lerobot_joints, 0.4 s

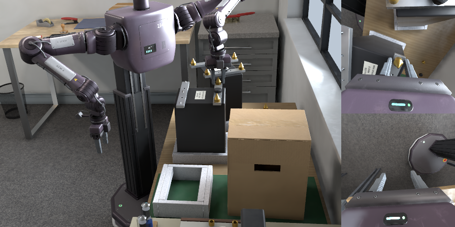R joints 78 113 -120 137 -55 -25 -115, 180 -369 850, 0 1 -100, -63 77 0, 70. L joints 127 49 -121 134 -72 16 -41, 350 181 1029, 0 0 -100, 53 85 -1, 35. Torso joints 770. Base. Camera 1626 -1106 1790, -70 55 -45, 64 77 -7
{"right_j1.pos": 78.0, "right_j2.pos": 112.9, "right_j3.pos": -120.3, "right_j4.pos": 136.7, "right_j5.pos": -55.3, "right_j6.pos": -24.9, "right_j7.pos": -114.8, "right_grip.pos": 64, "left_j1.pos": 126.9, "left_j2.pos": 49.4, "left_j3.pos": -121.0, "left_j4.pos": 134.1, "left_j5.pos": -72.4, "left_j6.pos": 15.5, "left_j7.pos": -41.4, "left_grip.pos": 31, "t1.pos": 769.5, "forward.pos": 0.0, "left.pos": 0.0, "turn_left.pos": 0.0}

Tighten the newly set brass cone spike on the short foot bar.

{"right_j1.pos": 78.0, "right_j2.pos": 113.0, "right_j3.pos": -120.2, "right_j4.pos": 136.8, "right_j5.pos": -55.4, "right_j6.pos": -24.9, "right_j7.pos": -114.8, "right_grip.pos": 64, "left_j1.pos": 124.9, "left_j2.pos": 50.1, "left_j3.pos": -118.7, "left_j4.pos": 134.1, "left_j5.pos": -74.1, "left_j6.pos": 15.0, "left_j7.pos": 6.2, "left_grip.pos": 31, "t1.pos": 769.0, "forward.pos": -0.2, "left.pos": -0.1, "turn_left.pos": 0.0}
